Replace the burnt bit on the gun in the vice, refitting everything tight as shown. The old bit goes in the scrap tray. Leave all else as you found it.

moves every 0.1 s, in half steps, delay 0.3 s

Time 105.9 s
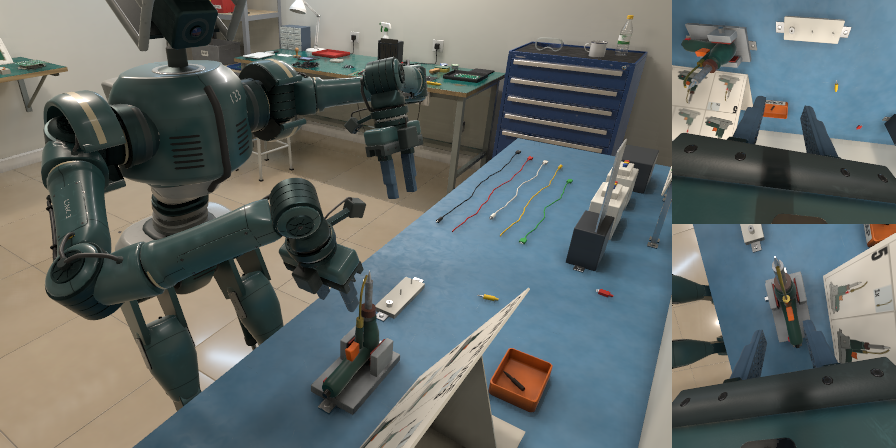C527 R499619412525591534581500441050e415596391 L530601470518595475572505570044e541567553

R477484490
hold
hold
hold
hold
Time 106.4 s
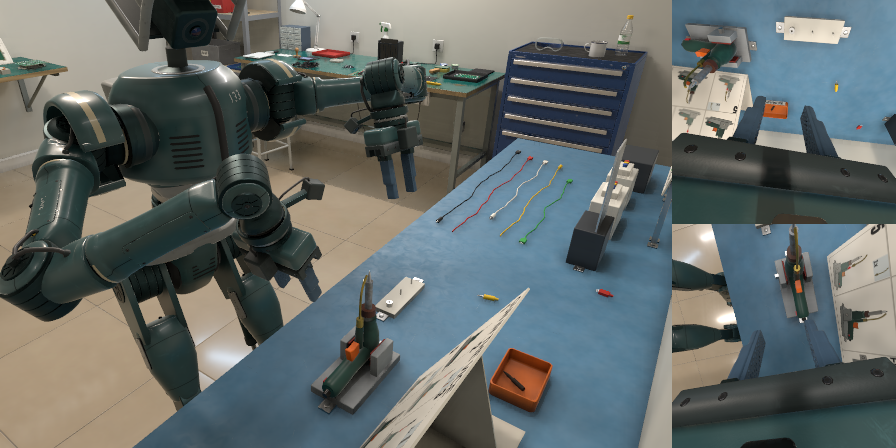C527 R486609406525591534581500441050e404593386 L530601470518595475572505570044e541567553

hold
hold
hold
hold
hold
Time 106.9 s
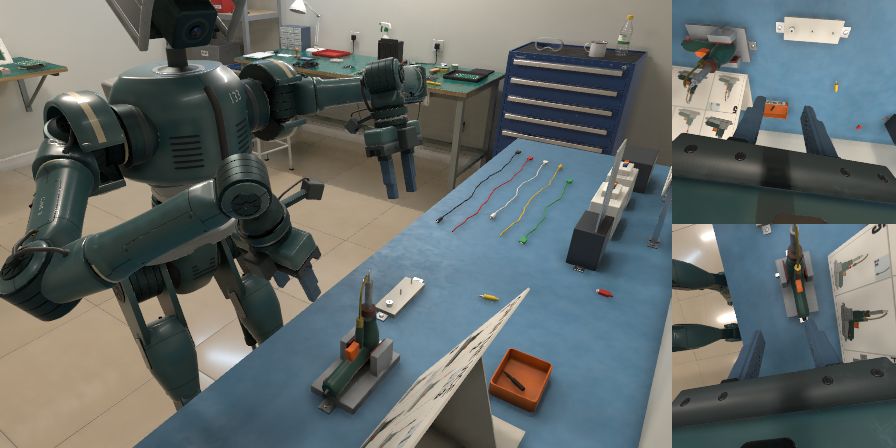C527 R486609406525591534581500441050e404593386 L530601470518595475572505570044e541567553

hold
hold
